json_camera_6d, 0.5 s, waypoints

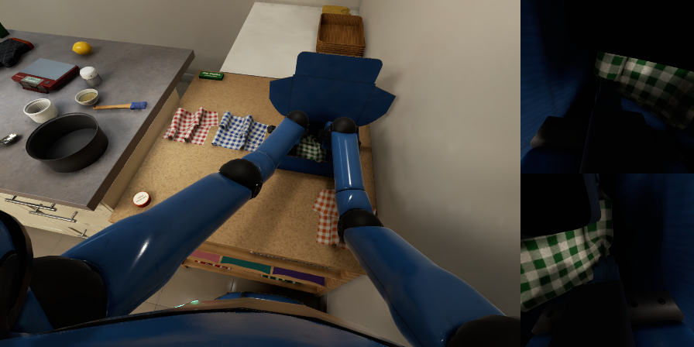R 255 -133 935, -1 2 100, 19 -98 2, 2. L 143 -150 947, 12 5 99, -21 98 -2, 2. Base. Head 7 56. Camera 731, 0 -56 -83
{"right": {"position": [0.255, -0.133, 0.935], "rotation": [-0.981, -0.195, -0.002, 0.195, -0.981, 0.023], "gripper": 0.002}, "left": {"position": [0.143, -0.150, 0.947], "rotation": [0.970, 0.204, -0.131, -0.209, 0.978, -0.023], "gripper": 0.002}, "base": [0.000, 0.000, 0.000], "head": [0.120, 0.979]}

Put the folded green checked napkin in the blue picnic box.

{"right": {"position": [0.255, -0.132, 0.936], "rotation": [-0.981, -0.195, -0.002, 0.195, -0.981, 0.023], "gripper": 0.016}, "left": {"position": [0.143, -0.150, 0.947], "rotation": [0.970, 0.205, -0.130, -0.210, 0.977, -0.023], "gripper": 0.016}, "base": [0.000, 0.000, 0.000], "head": [0.120, 0.979]}
